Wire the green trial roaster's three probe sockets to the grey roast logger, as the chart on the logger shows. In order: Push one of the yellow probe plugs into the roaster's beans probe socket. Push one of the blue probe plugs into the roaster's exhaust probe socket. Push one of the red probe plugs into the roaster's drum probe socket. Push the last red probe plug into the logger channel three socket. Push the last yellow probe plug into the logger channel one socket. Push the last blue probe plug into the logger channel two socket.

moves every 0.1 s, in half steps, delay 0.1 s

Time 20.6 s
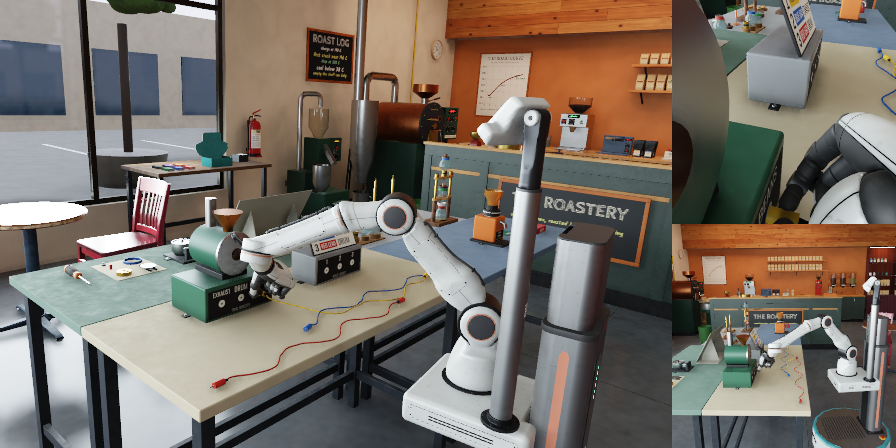C514 R445662659464586536569500572000t523554654i525582657m509564589r486561580l469559573e543574589

hold
hold
R502496499t503520489i504480488
Rt501505498i501495498
Rt500499500i499500500
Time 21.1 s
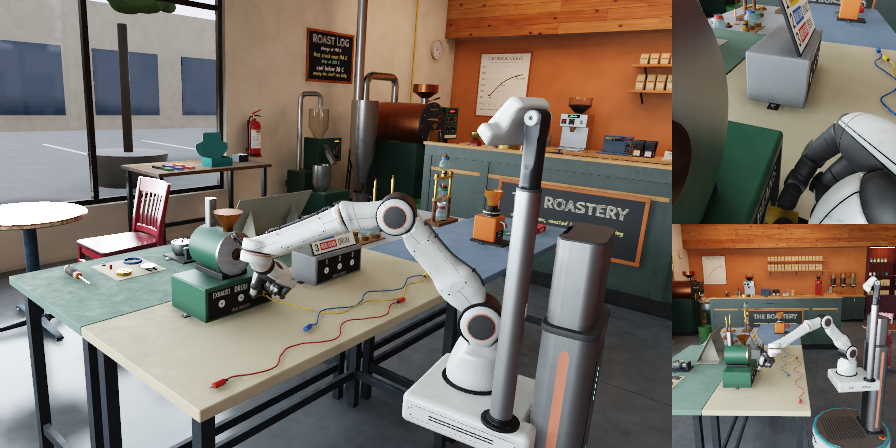C514 R445662659464586536570500572000t524554655i529583658m509564589r486561580l469559573e543574589

R502494499t500498500i498501500
R504496499t500497500i499502500
R506494498t500497500i499503499
R509486495t500493500i498506499m500499504r500499502l500499502
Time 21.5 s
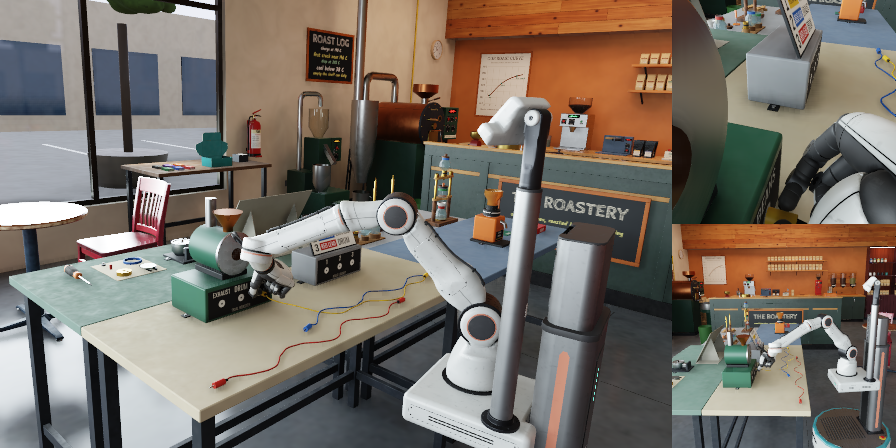C514 R445662659464586536569500572002t523551655i526585658m509564589r486561580l469559573e544574589

R512474493501498502500t501490500i499508499m500498509r500498506l500499504
R514468491501492502500m500498510r500499504l500498504
R517468489503484501500m500500509r500498509l502496505
R520474491506476500500m500500507l502498505
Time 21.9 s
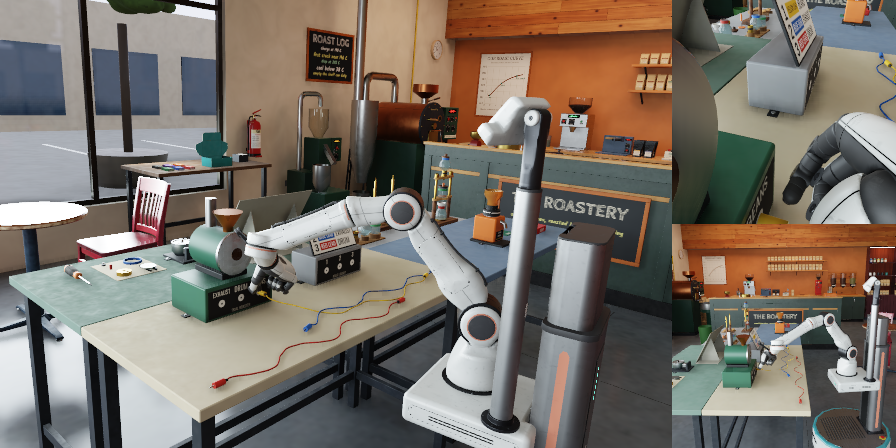C514 R447656656461585534565499576015t524541655i525593657m509561600r486558587l469556578e550569587

R523478492508468497500r500499507l501499504
R522484490508464497500
R526486489508464497500m500500501l500500503
R527490486506464498500
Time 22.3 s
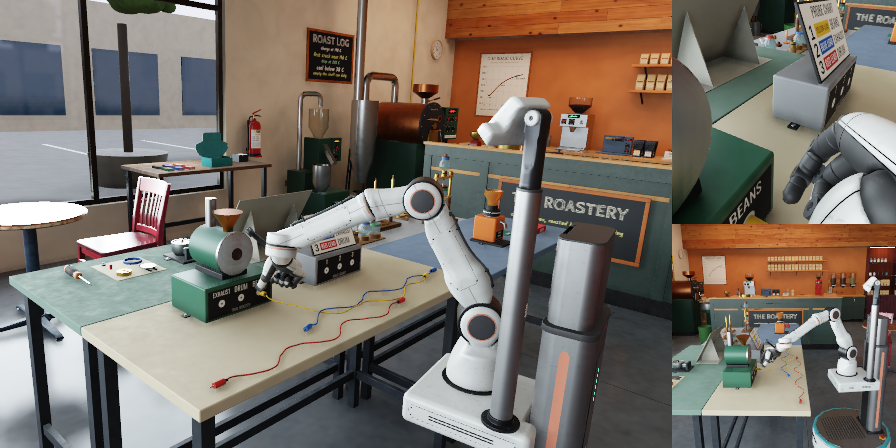C514 R451653654455584529546494589016t524541655i525593657m509561605r486557593l470555582e560563585

R529492485506462498500
R529494485504462499500
R529494487504462499500
R531496487504462499500
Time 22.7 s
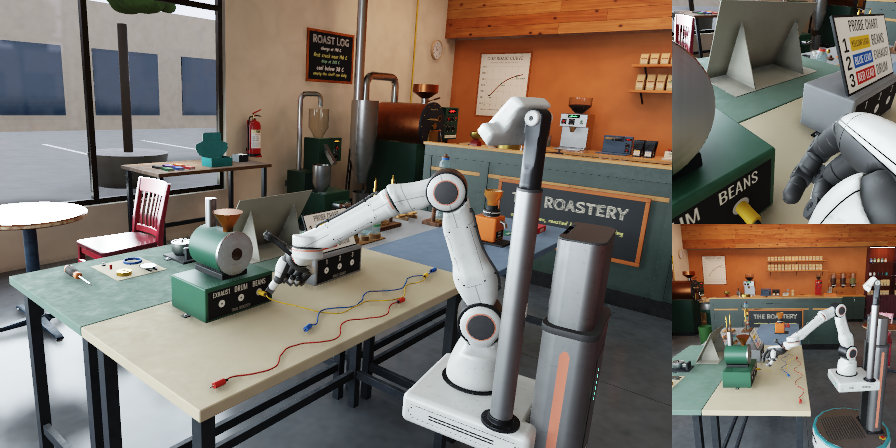C514 R456652651449584519519490598016t524541655i525593657m509561605r486557594l470555584e574556583

R532498484502462499500
R532498482500464500500
R534500483503462501500
R534502483501462502500
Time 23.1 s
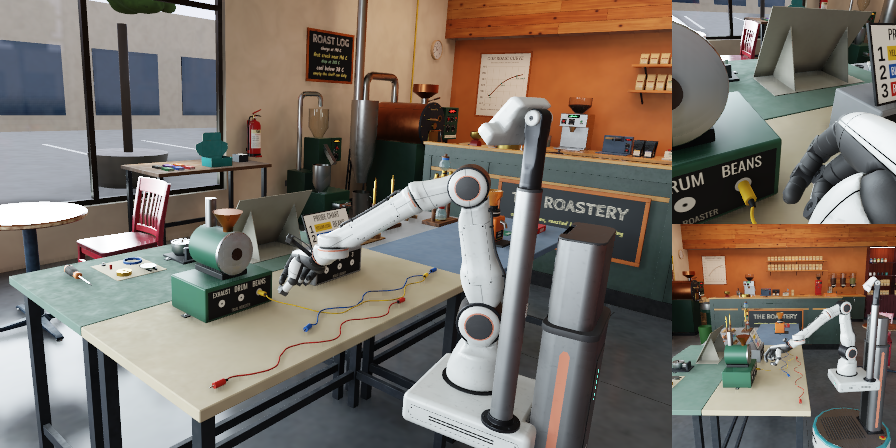C514 R462652646447584505490488599016t524541655i525593657m509561605r486557594l470555584e587553581

R534504481500462500500
R534502481499462498500
R534504481497462499500
R532504484497462499500
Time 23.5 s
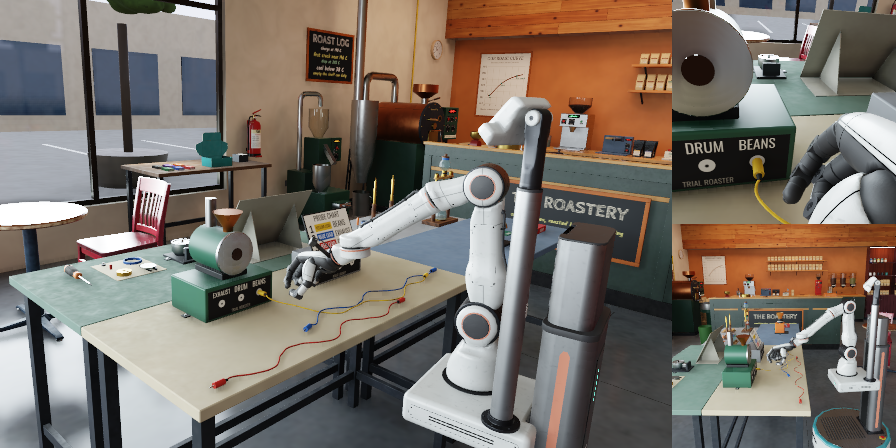C514 R470653641448585490462487592016t524541655i525593657m509561605r486557594l470555584e597551579

R534508481497462499500
R534512481497462497500
R532514482494462496500
R529514485494462494500
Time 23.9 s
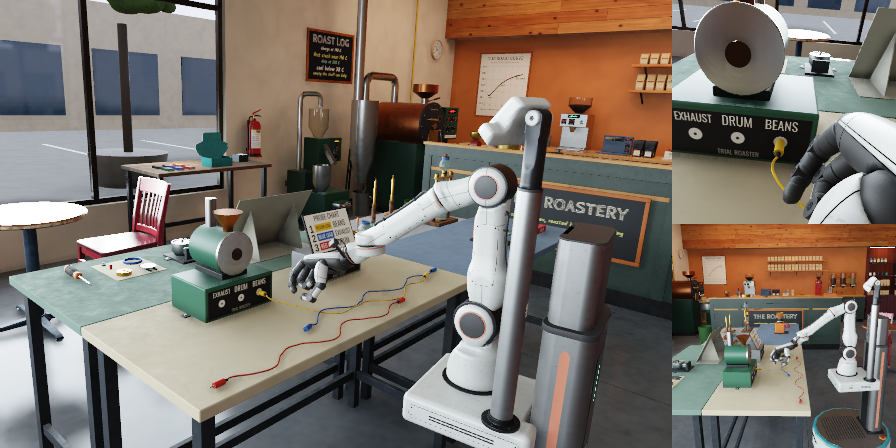C514 R478655636456585472435490575016t524541655i525593657m509561605r486557594l470555584e600551578

R527514486494462494500
R526514484494462494500
R524514485492462495500
R523514487491462493500
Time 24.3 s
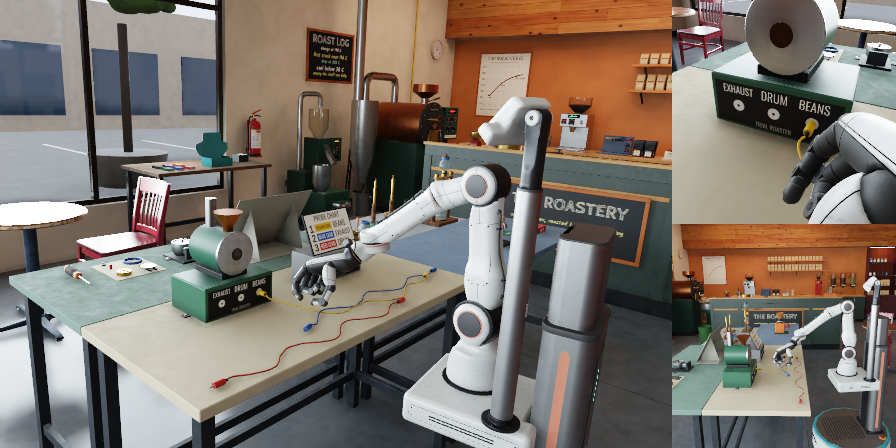C514 R485658631470586458416497554016t524541655i525593657m509561605r486557594l470555584e596552583

R519514489491464493500
R516512490494468494500
R514510491494472496500
R511508494494478496500
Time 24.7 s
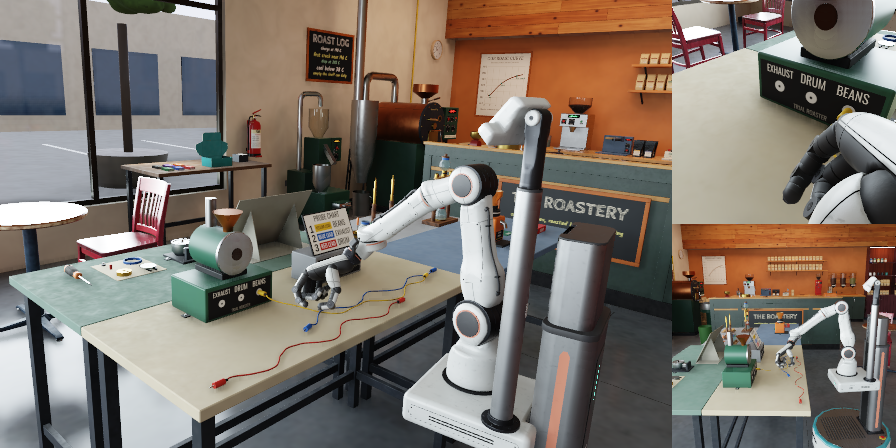C514 R489661628484585449406503534016t524541655i525593657m509561605r486557594l470555584e591553588

R507506495497484497500
hold
R502498499
hold
